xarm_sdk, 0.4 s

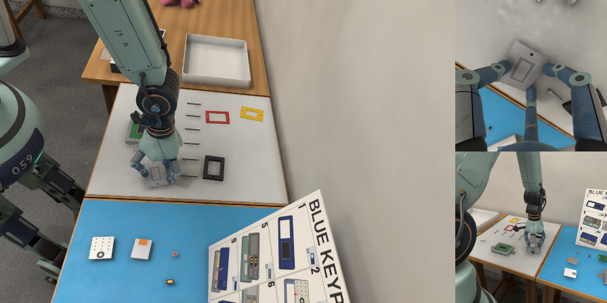R 377 82 21, 0 0 -100, 83 55 0, 48, tips 0 -40 146, 24 14 148, -24 14 148. Base. Camera 563 -304 638, -6 63 -77, 95 27 15
arm.set_servo_cartesian([377.2, 82.1, 20.7, -179.9, 0.1, 123.5])
arm.set_gripper_position(286)
arm.move_thumb(0.0, -40.3, 146.4)
arm.move_index(23.9, 14.1, 148.0)
arm.move_middle(-23.8, 14.1, 147.8)
base.move(0.0, 0.0, 0.0)

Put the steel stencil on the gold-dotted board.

arm.set_servo_cartesian([376.7, 82.0, 36.8, -179.9, 0.1, 123.5])
arm.set_gripper_position(193)
arm.move_thumb(0.0, -35.4, 145.6)
arm.move_index(23.8, 11.5, 148.0)
arm.move_middle(-23.5, 12.0, 147.8)
